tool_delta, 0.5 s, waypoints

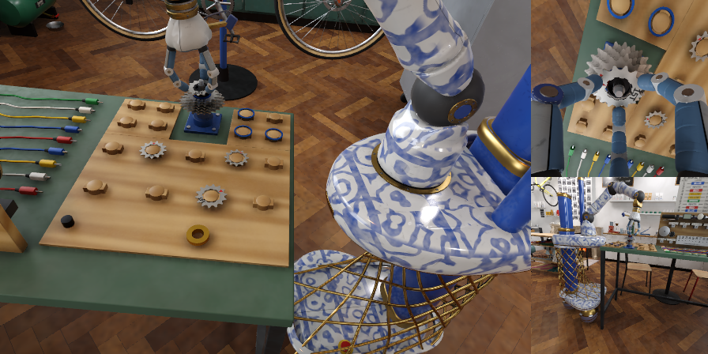R -114 424 706, 14 99 3, -20 6 -98, 47, tips 0 -31 146, 28 16 147, -28 15 147. Base. Camera 1401, 5 71 70, 100 -8 0

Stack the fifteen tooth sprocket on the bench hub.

R503499504494487500486t500508498i488493496m513493496 B500500500
